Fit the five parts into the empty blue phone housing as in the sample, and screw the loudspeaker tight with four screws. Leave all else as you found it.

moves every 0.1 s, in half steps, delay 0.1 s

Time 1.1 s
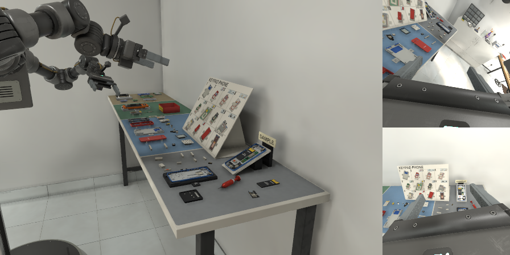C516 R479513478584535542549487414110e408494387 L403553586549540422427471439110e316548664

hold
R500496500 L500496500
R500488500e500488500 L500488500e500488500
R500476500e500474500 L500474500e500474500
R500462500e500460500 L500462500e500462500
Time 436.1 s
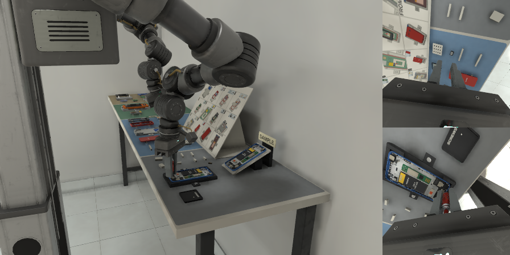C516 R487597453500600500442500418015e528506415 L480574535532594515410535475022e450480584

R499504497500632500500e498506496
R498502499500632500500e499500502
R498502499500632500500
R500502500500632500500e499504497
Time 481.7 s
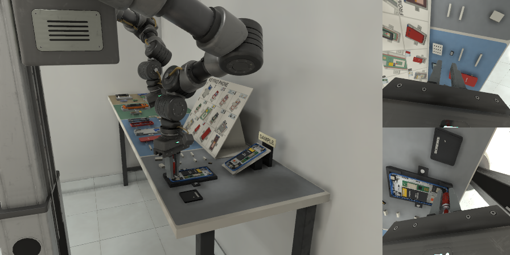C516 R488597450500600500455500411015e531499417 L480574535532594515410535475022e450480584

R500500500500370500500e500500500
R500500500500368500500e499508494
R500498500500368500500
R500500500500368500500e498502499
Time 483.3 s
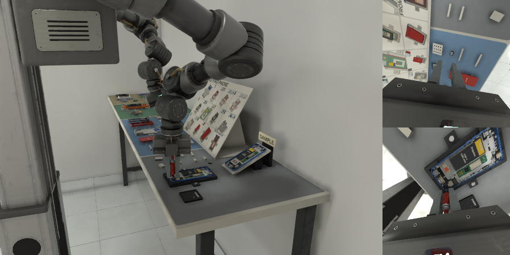C516 R488597450500600500598500481015e531504414 L480574535532594515410535475022e450480584

R500502500500632500500e495518490
R500502500500632500500e497510493
R500502500501630498500e501498503
R501502498500632500500e500502500
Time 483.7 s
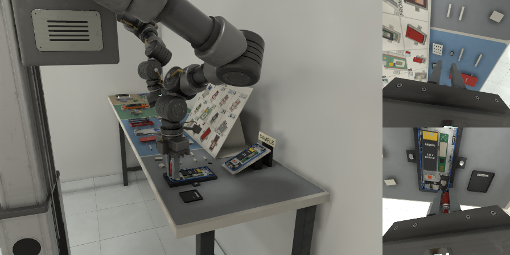C516 R488597450500600500547500412015e530506413 L480574535532594515410535475022e450480584

R500502500500632500500e499500502
R501502498500632500500e498504496
R500502500500630500500e499498502
R500502500500632500500e498504499
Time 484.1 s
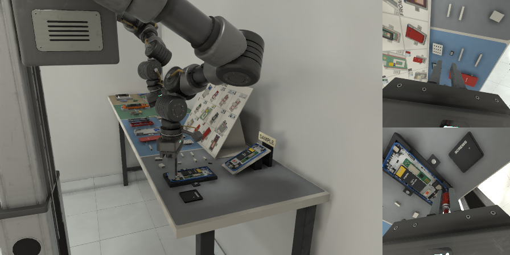C516 R488597450500600500461500408015e530506413 L480574535532594515410535475022e450479584

R500502500500632500500e502496504
R500502500501630498500e499504497
R500502500503630499500e502496501
R498502499502632501500
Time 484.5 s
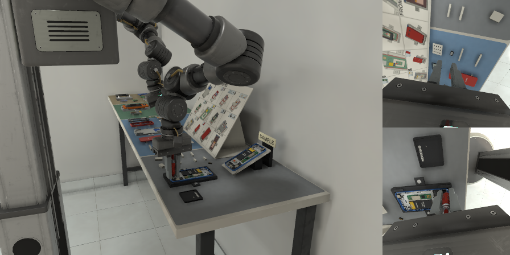C516 R488597450500600499404500473015e530506413 L480574535532594515410535475022e450480584

R498502499502632501500e497514489
R500502500500624500500e496516491
R500502500500582500500
R500502500500536500500
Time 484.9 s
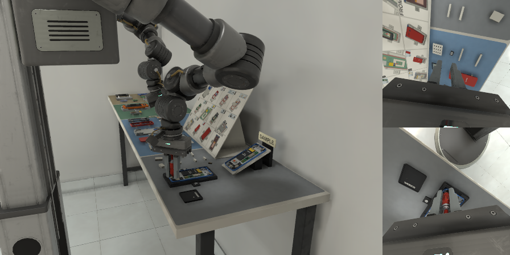C516 R488597450500600500416500554015e530508411 L480574535532594515410535474022e451480584

hold
hold
hold
R500498500
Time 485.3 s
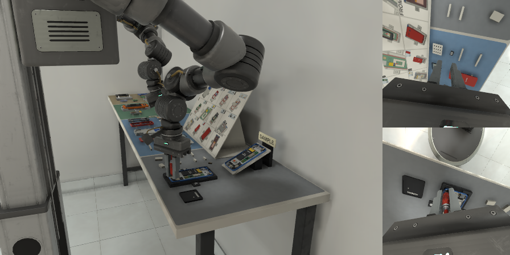C516 R488597450500600500421500561015e530508411 L480574535532594515410535475022e451480584

R500496500500490500500
R500496500500450500500
R500496500500404500500e507472516
R500498500500376500500
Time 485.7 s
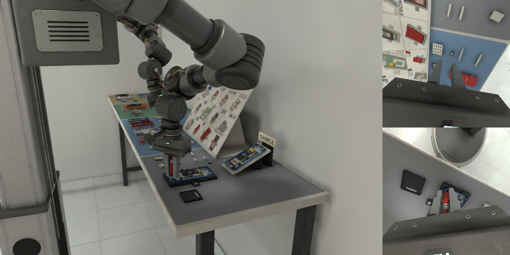C516 R488597450500600500406500534015e530506413 L480574535532594515410535475022e451480584

R500500500500370500500
R501500498498368499500e505464526
R501498498498368499500e502480515
R500498500498370499500
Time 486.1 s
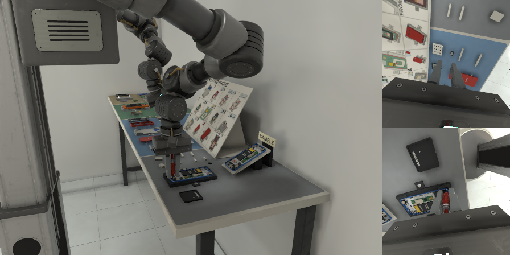C516 R488596450500600500415500448015e531500417 L480574535532594515410535474022e450480584

R500500500499370502500e501500498
R500500500500368500500e500498500
R500500500500370500500e500506496
R500500500500368500500
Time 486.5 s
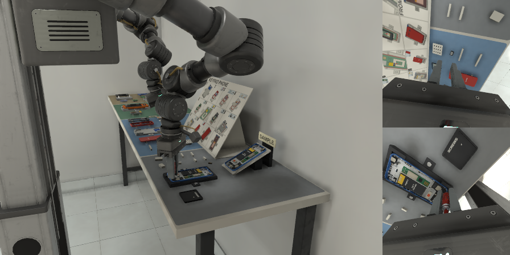C516 R488596450500600500487500401015e531500417 L480574535532594515410535474022e450480584

R500500500500370500500e500500500
R500498500500368500500e499502497
R500500500500368500500e499508494
R500500500500368500500e500500500
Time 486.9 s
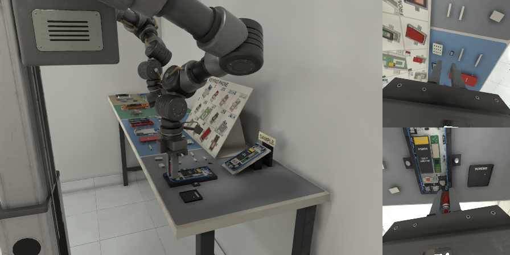C516 R488596450500600500569500427015e531500417 L480574535532594515410535475022e450480584

R500500500500368500500e499500502
R500500500500370500500e499504497
R498500499500378500500e501500498
R498500499500418500500
